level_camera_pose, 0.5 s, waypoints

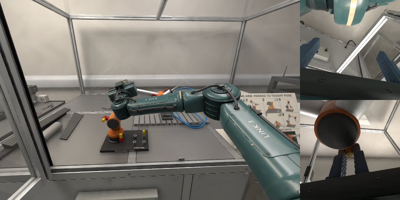R -126 115 592, -15 -25 96, -94 33 -6, 14. L -241 44 -68, -11 99 -3, -95 -11 -31, 110. Base. Head -24 19. Camera 463, 0 32 95, 100 0 0
R468529398485475596406533494014 L440511233489599497405489469110 B500500500 E500500

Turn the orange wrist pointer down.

R469529398485476596406533494025
